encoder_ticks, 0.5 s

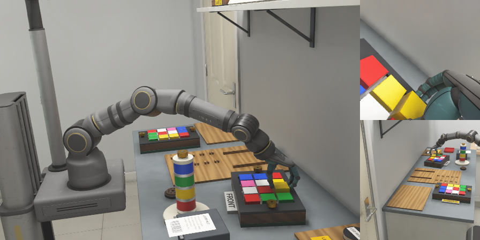R joints 16 57 -24 54 45 41 -39, 644 -255 980, 0 1 -100, 98 -19 0, 38, tips 13 11 104, 18 61 105, 3 61 105. Torso joints 593. Base. Camera 223 -1204 1493, 13 95 -28, 99 -16 -7
2229,2698,1773,2663,2559,2511,1609,38,13,11,104,18,61,105,3,61,105,593,0,0,2048

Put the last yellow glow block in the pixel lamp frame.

2211,2639,1736,2681,2562,2563,1610,56,13,3,104,18,73,105,3,73,105,594,0,0,2048
